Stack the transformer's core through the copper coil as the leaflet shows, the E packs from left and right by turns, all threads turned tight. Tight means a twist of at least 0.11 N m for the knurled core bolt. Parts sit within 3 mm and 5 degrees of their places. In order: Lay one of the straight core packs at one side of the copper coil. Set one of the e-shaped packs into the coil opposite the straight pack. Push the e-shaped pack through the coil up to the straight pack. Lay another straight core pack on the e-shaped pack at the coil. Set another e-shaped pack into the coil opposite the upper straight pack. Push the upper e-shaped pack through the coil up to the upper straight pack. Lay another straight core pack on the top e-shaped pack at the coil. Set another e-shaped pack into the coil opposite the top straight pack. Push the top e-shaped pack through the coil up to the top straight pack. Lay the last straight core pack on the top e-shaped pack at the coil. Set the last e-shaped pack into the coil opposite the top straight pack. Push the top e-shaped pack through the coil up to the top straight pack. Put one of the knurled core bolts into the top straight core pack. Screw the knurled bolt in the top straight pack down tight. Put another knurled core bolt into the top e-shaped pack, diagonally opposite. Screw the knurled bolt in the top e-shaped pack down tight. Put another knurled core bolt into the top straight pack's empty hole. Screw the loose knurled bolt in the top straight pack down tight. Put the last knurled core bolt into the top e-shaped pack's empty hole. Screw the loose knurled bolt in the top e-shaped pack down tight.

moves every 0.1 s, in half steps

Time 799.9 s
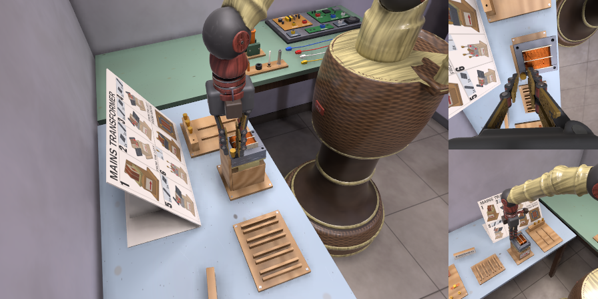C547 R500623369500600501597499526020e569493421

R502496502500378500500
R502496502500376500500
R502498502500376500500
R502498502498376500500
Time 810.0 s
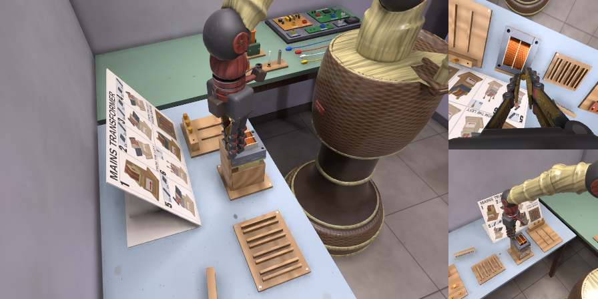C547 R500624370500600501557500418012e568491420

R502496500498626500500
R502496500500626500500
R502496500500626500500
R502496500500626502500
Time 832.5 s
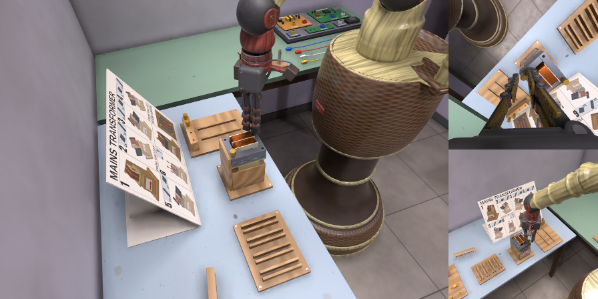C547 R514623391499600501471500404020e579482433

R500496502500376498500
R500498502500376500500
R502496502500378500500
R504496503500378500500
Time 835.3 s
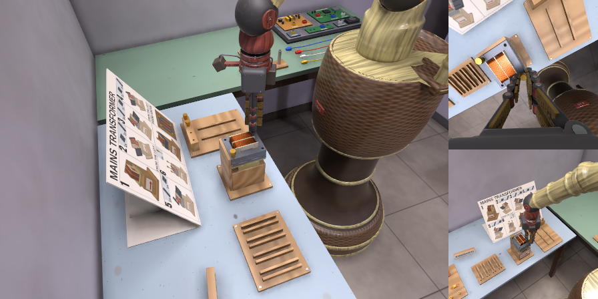C547 R514624391500600500527500596012e578482432

R502496502500626500500
R502496502500626500500
R504496503500626500500
R504496503498624500500
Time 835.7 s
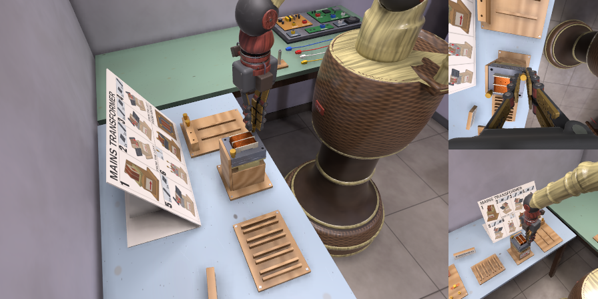C547 R514624391500600501592500540012e578482432

R504496503498624500500
R504496503498626500500
R504496503500626500500
R504496503500626500500
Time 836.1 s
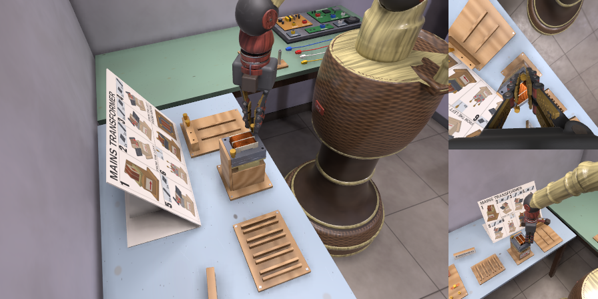C547 R514624391500600501589501454012e578481432

R504496503498626500500
R504496503498626500500
R502496502498624500500
R502496500498624500500
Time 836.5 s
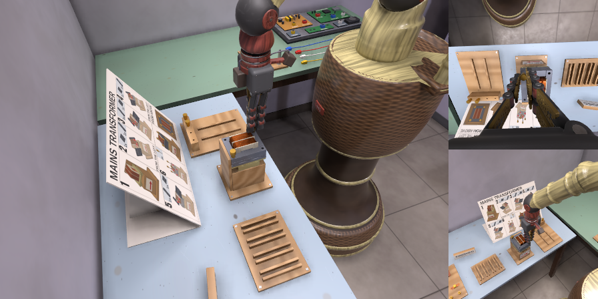C547 R514624391500600501521501402012e578481432

R502496500498626500500
R502496500498626500500
R502496500498626502500
R502496502498626502500
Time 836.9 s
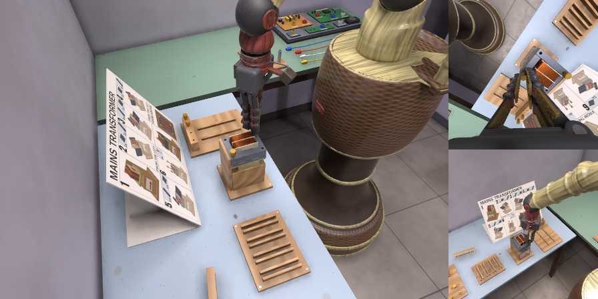C547 R514624391500600501438500422012e578481432

R502496502498624502500
R502496502498624500500
R502494502498626500500
R502494502500626502500
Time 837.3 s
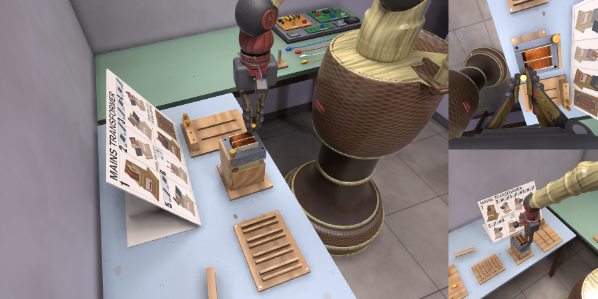C547 R514624391500600500400500499012e578481432

R502494502500626502500
R502494502500618502510
R502494502500590502508
R502494502500552500500
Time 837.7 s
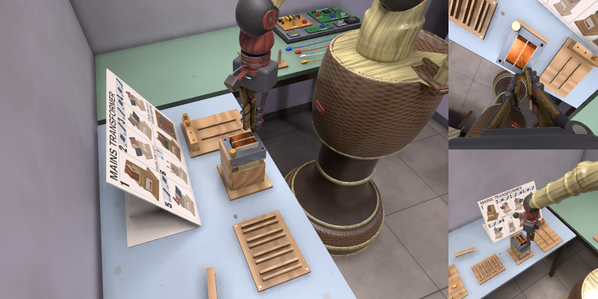C547 R514624391500600501424499565013e578481432

R502494502500514500500
R502498502500480500500
R502498502500436500500
R502496502500400500500
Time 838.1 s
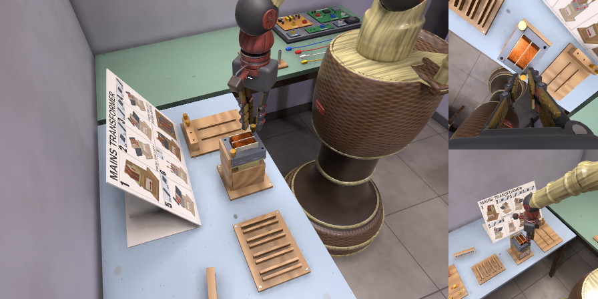C547 R514624391500600501410500544020e578481432

R502494502500382500500
R502496502500378500500
R502496502500376500500
R501498504500376500500
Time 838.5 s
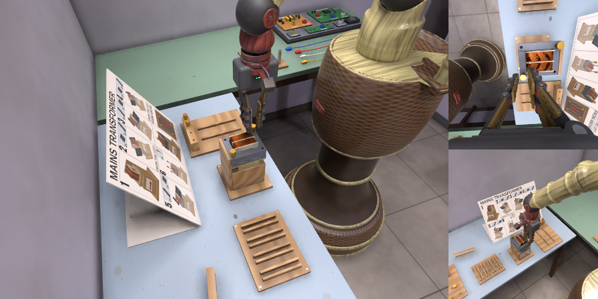C547 R514623391499600501408500461020e578481432

R501496504500376500500
R502496502500376500500
R502496502500376500500
R502498502502378500500
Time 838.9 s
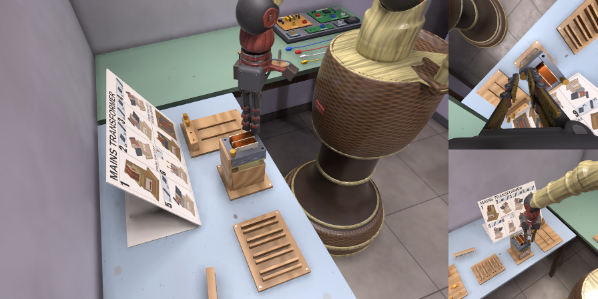C547 R514623391499600500471500404020e578481432

R502496502502378500500
R502496502500376500500
R502496502500376498500
R502496502500376500500
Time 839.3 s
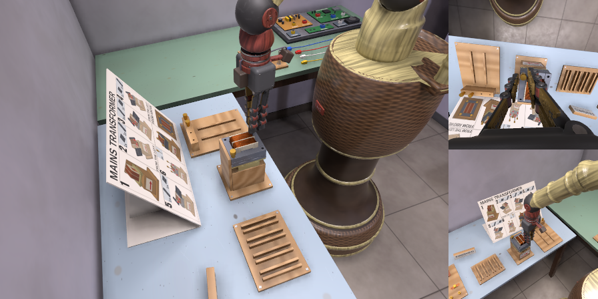C547 R514623391500600500554500416020e578481432

R502496502500378500500
R502498502500378500500
R502498502502376500500
R502496502502376500500
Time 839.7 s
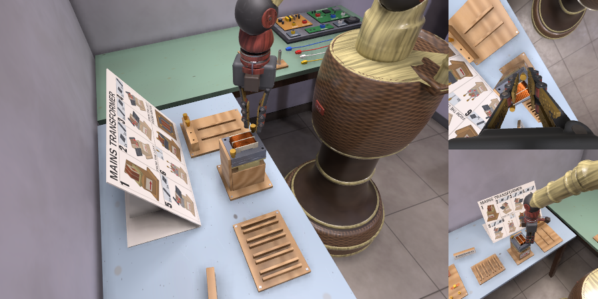C547 R514623391500600500599500488020e577481432

R502496502500376500500
R502496502500378500500
R502498502500378500500
R502498502500376500500
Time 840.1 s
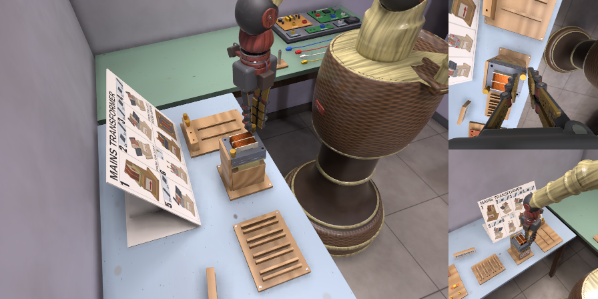C547 R514623391500600501574500568020e577480432

R502498502500376500500
R502498502500376500500
R502498502500376500500
R502498502500384500487
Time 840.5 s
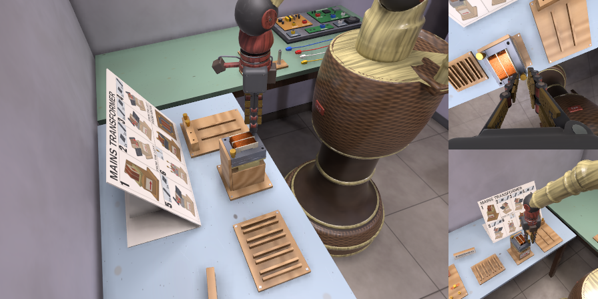C547 R514624391500600501495499600020e577481432

R502498502500414500500
R502498502500450500500
R504496503500478500500
hold
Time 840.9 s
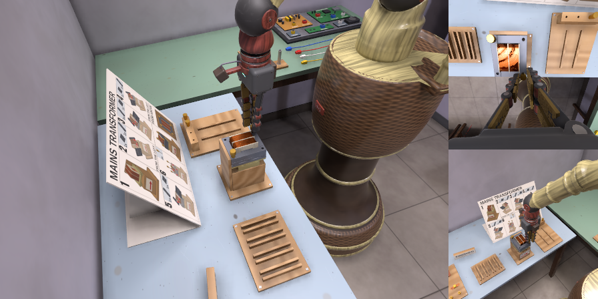C547 R514624391500600501463499593014e577481432

R502496502
hold
hold
hold
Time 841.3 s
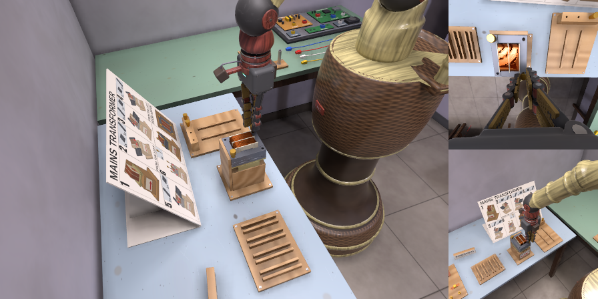C547 R514624391500600501463499593013e577481432

R500496502500550500500
R502496502500598502500
R502496502500624502500
R502496502500624502500
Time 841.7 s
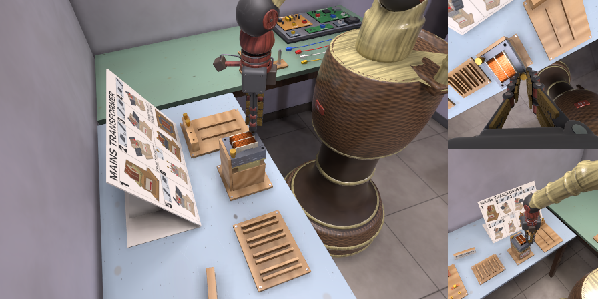C547 R514624391500600501528499596013e577480432

R501496504498626500500
R501496504498626500500
R501496504498626500500
R501496504500624500500
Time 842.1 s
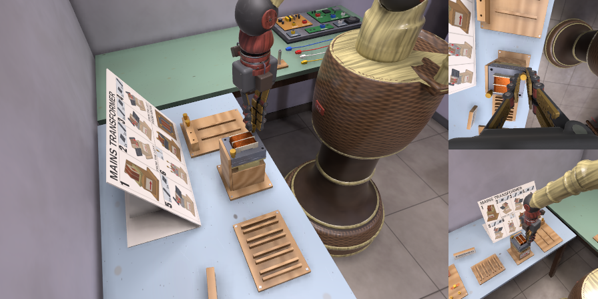C547 R514624391500600500592500539012e577480432

R503496505500624500500
R504496503500626500500
R504496503500626500500
R504496503500626500500
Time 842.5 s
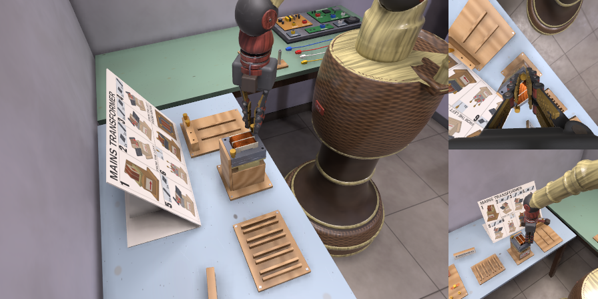C547 R514624391500600500589500454012e577480432

R504496503498624500500
R504496503498624500500
R504496503498626500500
R504496503500626500500
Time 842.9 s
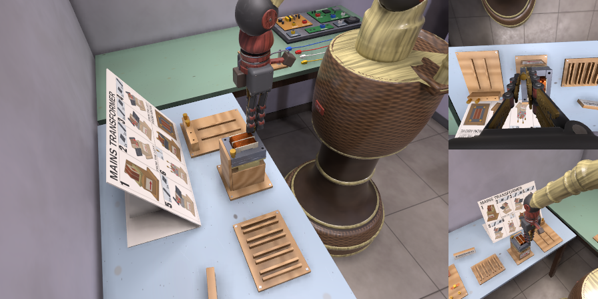C547 R514624391500600500520500402012e577480432

R504496503500626500500
R504496501498626500500
R504496501498626502500
R502496500498624502500
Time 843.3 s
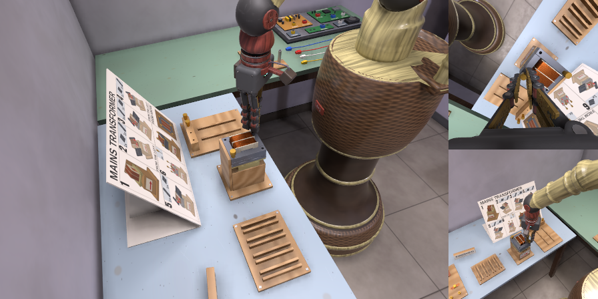C547 R514624391499600501437500422012e577480432

R502496500498624500500
R502496500498626500500
R502496500498626500500
R502496500498624502500
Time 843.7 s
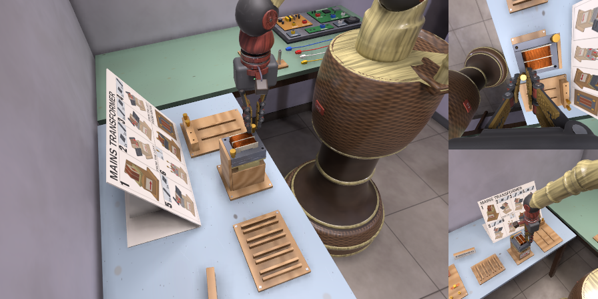C547 R514624391500600501400500499012e577480431

R502496502500624502500
R502496502500620502510
R502496502500590500508
R502496502498552500500
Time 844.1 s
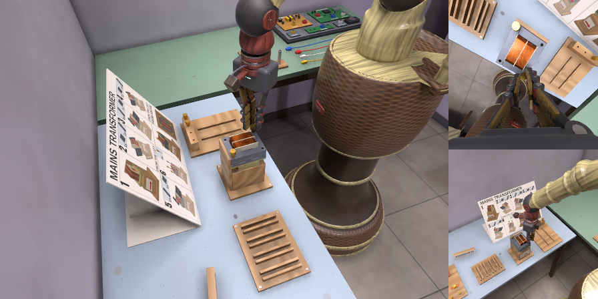C547 R514624391500600501424499565016e577480431

R502496502498514500500
R502496502500482500500
R502494502500436500500
R502494502500400500500
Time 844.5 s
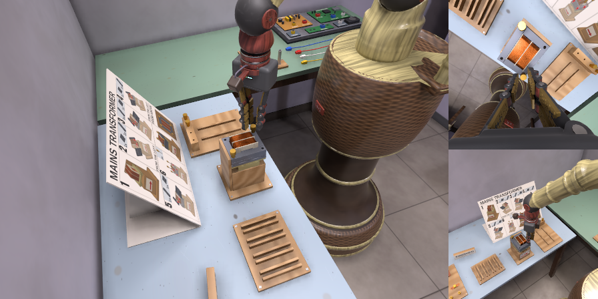C547 R514624391500600501411500545021e577480431

R502494502500380500500
R502496502500376500500
R502496502500376500500
R502498502500378500500
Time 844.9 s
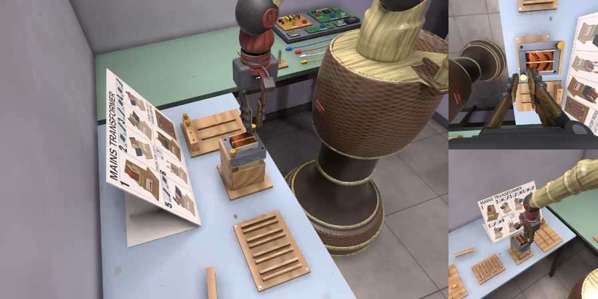C547 R514623391500600501408500461021e577480432

R502496502500378500500
R502496502500376500500
R502496502500376500500
R502498502500376500500
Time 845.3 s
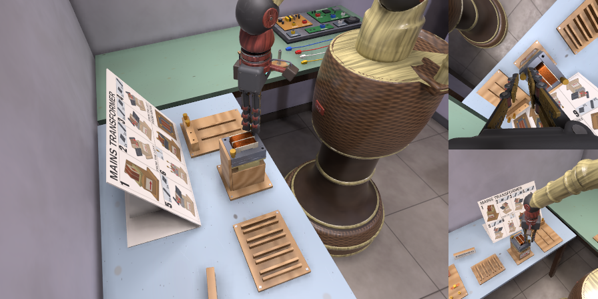C547 R514623391500600500471500404021e577480432

R501498504500378500500
R501496504500378500500
R502496502500376500500
R502496500502376500500
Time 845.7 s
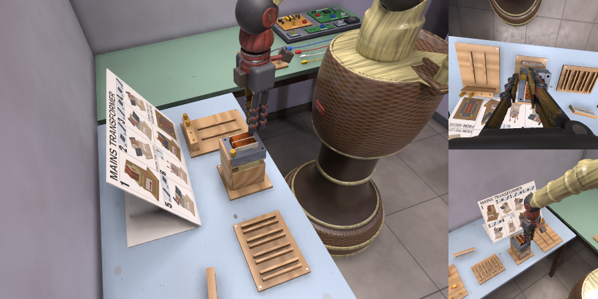C547 R514623391500600500554500416021e577480432

R502498502502376500500
R502496502500376500500
R502496502500378500500
R502496502500378500500
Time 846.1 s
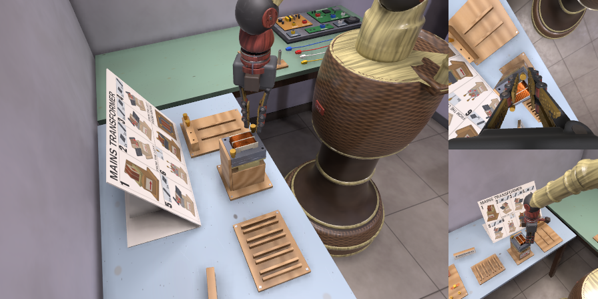C547 R514623391500600500599500487021e577480432

R502498502500376500500
R502498502500376500500
R502496502500376500500
R502496502500378500500
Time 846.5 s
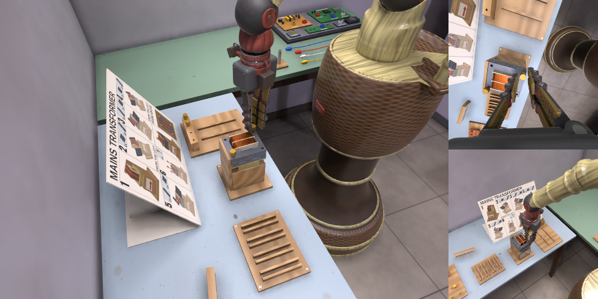C547 R514623391500600500574500568021e577480432

R502498502500378500500
R502500502500376500500
R502500502500376500500
R502498502500382500487
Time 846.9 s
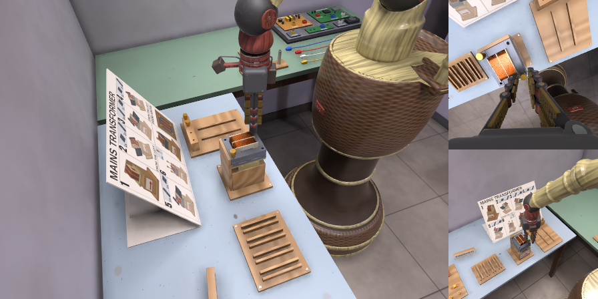C547 R514624391500600500496500600021e576480431

R502498502500414500500
R502498502500450500500
R502498502500480500500
hold
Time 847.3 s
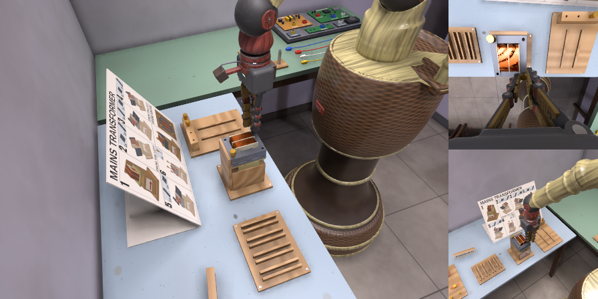C547 R514624391500600501464500593013e576480431

hold
R502496502500500502500
hold
hold
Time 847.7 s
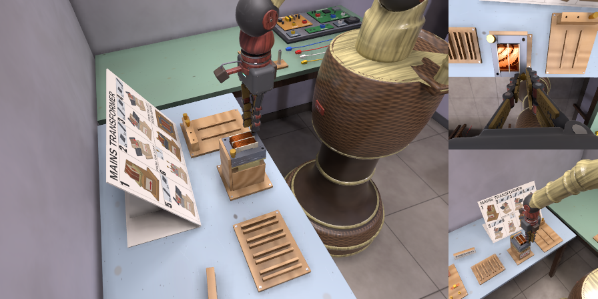C547 R514624391500600501464499593012e576480431

R502496502500548500500
R502496502500598500500
R502496502500624500500
R501496504500626500500
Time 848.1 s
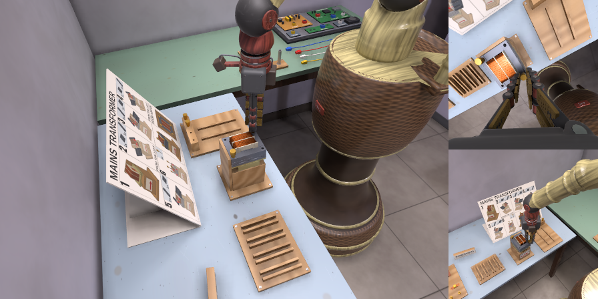C547 R514624391500600501528499596012e576480431

R501496504500626500500
R501496504500624500500
R502496502500624500500
R504496503500626500500
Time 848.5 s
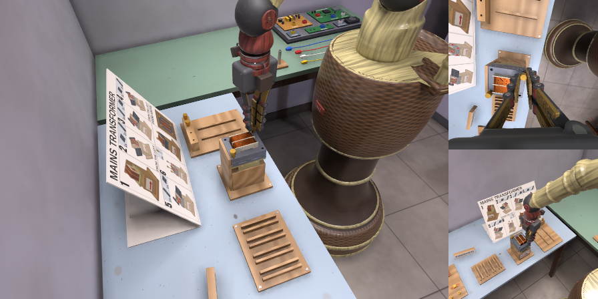C547 R514624391500600500592500540012e576480431

R504496503500626500500
R504496503500626500500
R504496503498624500500
R504496503498624500500
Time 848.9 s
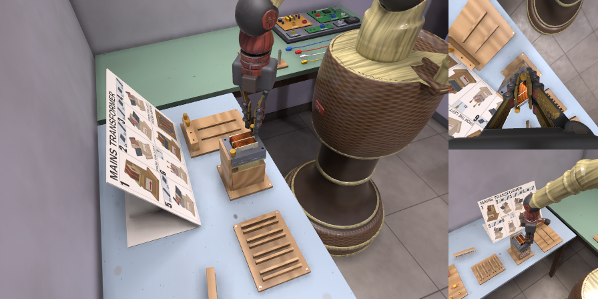C547 R514624391500600500589500454012e576480431

R504496503498626500500
R504496503500626500500
R502496502500626500500
R502496500500624500500
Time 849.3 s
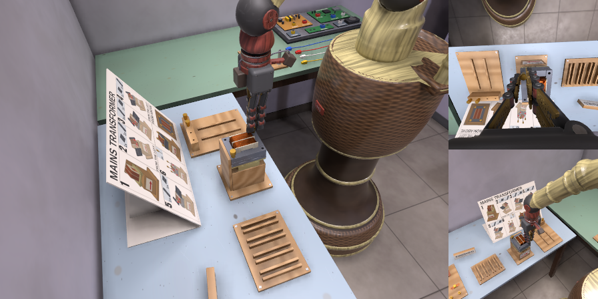C547 R514624391499600501521501402012e576480431

R502496500498624500500
R502496500498626500500
R502496502498626500500
R502496502500626500500
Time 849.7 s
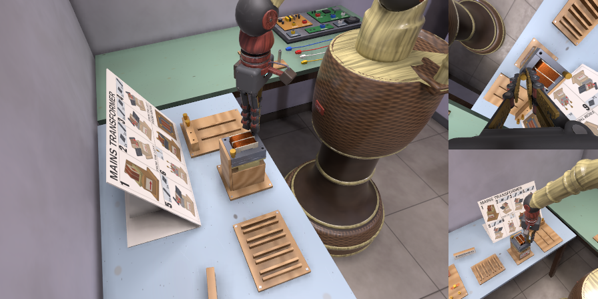C547 R514624391500600501438500422012e576480431

R502496502500624502500
R502496502500626502500
R502496502498626502500
R502496502498626500500
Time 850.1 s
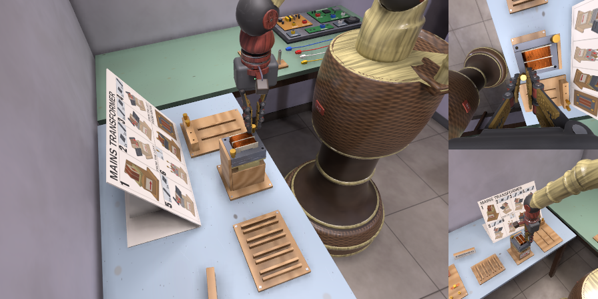C547 R514624391500600500400500499012e576480431

R502496502500624500500
R502496502500618500510
R502496502500590500508
R502496502500554500500
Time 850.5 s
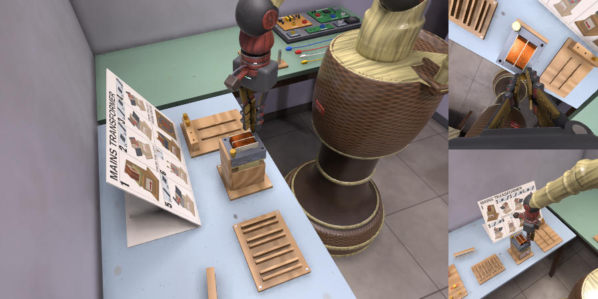C547 R514624391500600501424499565015e576480431

R502496502500514500500
R502496502500480500500
R502494502500436500500
R502494502500400500500
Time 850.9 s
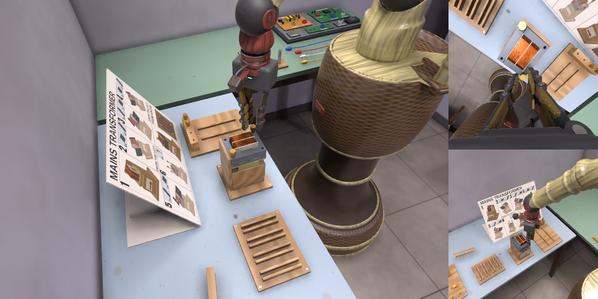C547 R514624391500600501410500544020e576480431

R502494502500382500500
R502496502500378500500
R502496502500376500500
R501496504500376500500
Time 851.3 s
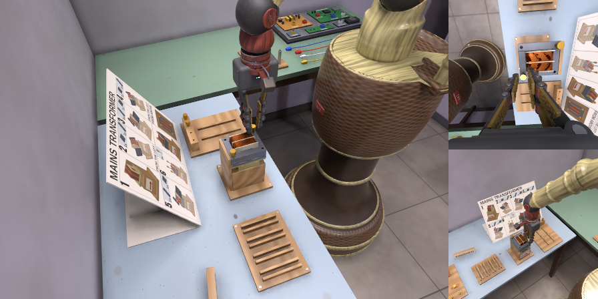C547 R514623391500600500408500461020e577479431

R501496504502376500500
R502498502502376500500
R502498500500376500500
R502498502500378498500
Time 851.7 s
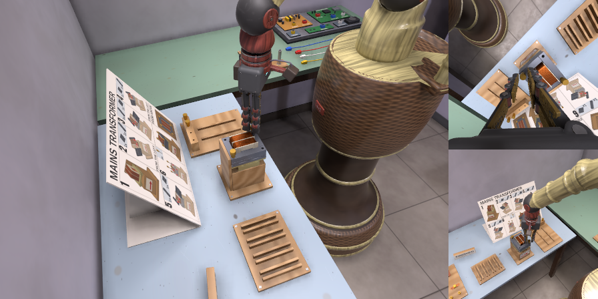C547 R514623391499600500471500404020e577479431

R501496504500378500500
R502496502500376500500
R502496502500376500500
R502496502502376500500
